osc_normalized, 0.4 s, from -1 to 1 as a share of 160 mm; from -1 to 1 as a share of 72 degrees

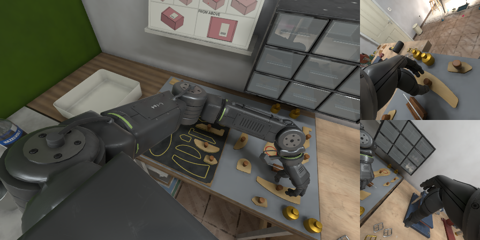R 399 -341 292, 33 9 -94, 91 24 34, 81, tips 13 -10 103, 18 89 104, 3 90 105, -11 90 102, -24 88 86. L 452 -112 55, 0 0 -100, 26 97 0, 30, tips 12 -17 105, 20 -60 105, 5 -60 105, -8 -34 55, -18 -33 50. Base. Head 40 52. Camera 111 46 613, 47 40 -79, 64 -77 0

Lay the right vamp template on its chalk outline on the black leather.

[0.000, 0.000, 0.000, 0.000, 0.000, 0.000, -1.00, 0.000, 0.000, 0.000, 0.000, 0.000, 0.000, 0.000, 0.000, 0.000, 0.000, 0.000, 0.000, 0.000, 0.000, 0.000, 0.001, 0.001, -0.074, 0.000, 0.000, 0.000, 0.53, 0.000, -0.038, 0.005, 0.000, 0.037, 0.000, 0.000, 0.032, 0.000, 0.000, 0.000, 0.000, 0.000, 0.000, 0.000, 0.000, 0.000, 0.000, 0.000, 0.000]
